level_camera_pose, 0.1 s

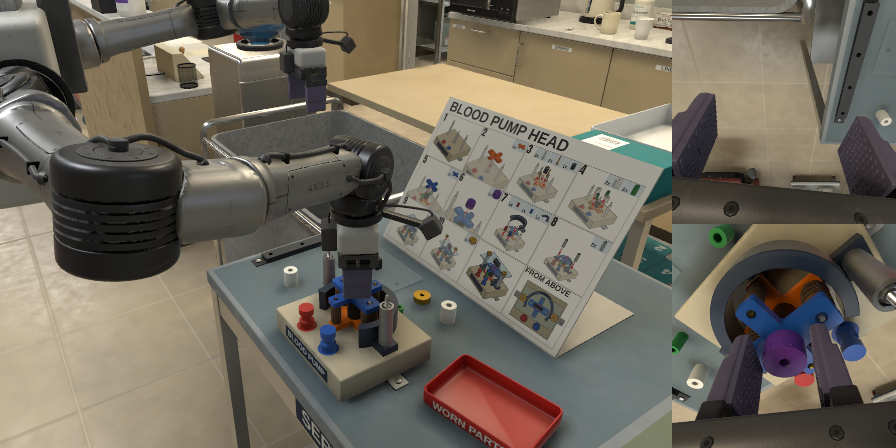R 24 450 657, 0 100 0, 2 0 -100, 39. L -62 313 1098, 0 100 0, 38 0 -92, 94. Base. Camera 563, 0 48 88, 100 1 0
R506612414500600500502500400039 L484578524500600500538500408094 B500500500

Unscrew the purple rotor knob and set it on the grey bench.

R506612414500600500456500410039
